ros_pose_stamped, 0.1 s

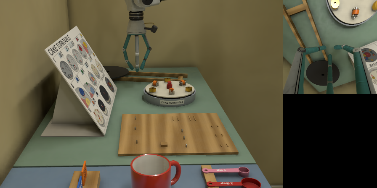R 467 -653 75, 0 0 -100, 99 17 0, 33, tips 0 -22 200, 20 12 199, -19 12 200. Base. Camera 965 607 459, -36 -87 -35, -92 38 -1
pose: {position: {x: 0.4666, y: -0.6528, z: 0.0753}, orientation: {x: -0.643, y: -0.766, z: -0.001, w: 0.002}}
gripper: {position: 0.0325}
thumb: {thumb_x: 0.0000, thumb_y: -0.0221, thumb_z: 0.1997}
index: {index_x: 0.0199, index_y: 0.0120, index_z: 0.1991}
middle: {middle_x: -0.0194, middle_y: 0.0118, middle_z: 0.1998}
base: {forward: 0.0000, left: 0.0000, turn_left: 0.000}

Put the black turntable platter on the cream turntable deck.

pose: {position: {x: 0.4670, y: -0.6519, z: 0.0760}, orientation: {x: -0.643, y: -0.766, z: 0.000, w: 0.001}}
gripper: {position: 0.0324}
index: {index_x: 0.0199, index_y: 0.0119, index_z: 0.1992}
middle: {middle_x: -0.0192, middle_y: 0.0116, middle_z: 0.1998}
base: {forward: 0.0131, left: -0.0486, turn_left: 0.000}
